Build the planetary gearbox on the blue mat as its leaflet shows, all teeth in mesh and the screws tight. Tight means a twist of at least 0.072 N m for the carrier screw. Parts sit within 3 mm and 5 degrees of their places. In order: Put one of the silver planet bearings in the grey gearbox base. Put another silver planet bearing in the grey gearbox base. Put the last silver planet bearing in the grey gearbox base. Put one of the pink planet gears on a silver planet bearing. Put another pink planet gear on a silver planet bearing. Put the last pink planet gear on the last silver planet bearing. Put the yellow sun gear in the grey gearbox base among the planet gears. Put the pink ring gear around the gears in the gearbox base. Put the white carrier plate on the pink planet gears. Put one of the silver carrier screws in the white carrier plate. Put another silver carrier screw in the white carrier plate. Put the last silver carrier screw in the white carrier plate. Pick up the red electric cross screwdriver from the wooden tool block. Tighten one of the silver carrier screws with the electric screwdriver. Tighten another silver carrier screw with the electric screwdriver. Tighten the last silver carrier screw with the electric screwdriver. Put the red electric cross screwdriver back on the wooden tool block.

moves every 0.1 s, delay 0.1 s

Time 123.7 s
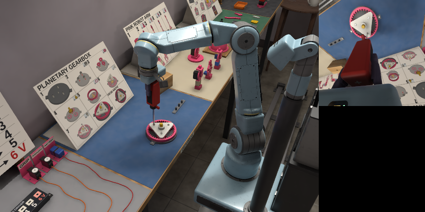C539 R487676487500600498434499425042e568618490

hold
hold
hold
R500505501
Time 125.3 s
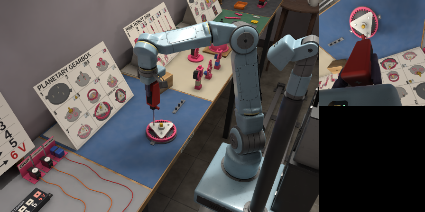C539 R486676487500600499434499425042e568618491

hold
R500507501
R500507501
hold
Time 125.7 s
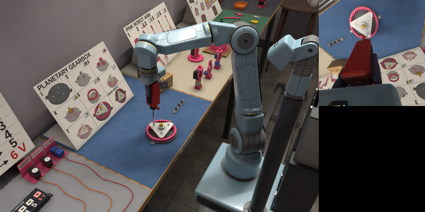C539 R487677487500600499434499425042e568618491

hold
R500507501
hold
hold
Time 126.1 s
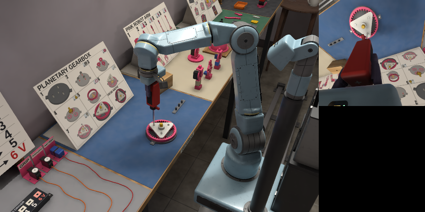C539 R486677487500600499434499425042e568618491

hold
R500507501
hold
hold
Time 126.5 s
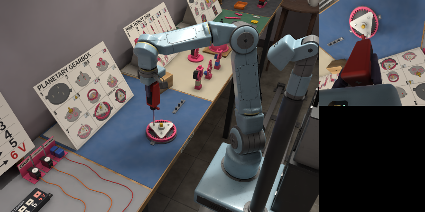C539 R486677487500600499435499424042e568618491

hold
hold
R500507501
hold
